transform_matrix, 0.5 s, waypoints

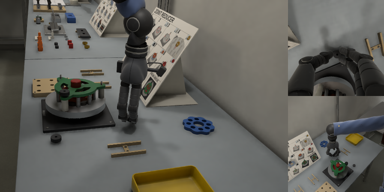R 599 -613 36, 0 1 -100, -74 -68 0, 16, tips 0 -19 176, 15 19 177, -15 19 178. Base. Camera 140 -1259 450, 56 72 -41, 81 -58 8
matrix: 0.677 -0.736 -0.004 0.599 -0.736 -0.677 0.009 -0.613 -0.010 -0.004 -1.000 0.036; gripper: 0.016; thumb: 0.000 -0.019 0.176; index: 0.015 0.019 0.177; middle: -0.015 0.019 0.178
base: 0.000 0.000 0.000

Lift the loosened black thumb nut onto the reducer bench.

matrix: 0.678 -0.735 0.001 0.599 -0.735 -0.678 0.006 -0.612 -0.004 -0.004 -1.000 0.023; gripper: 0.001; thumb: 0.000 -0.013 0.174; index: 0.015 0.015 0.176; middle: -0.015 0.014 0.176
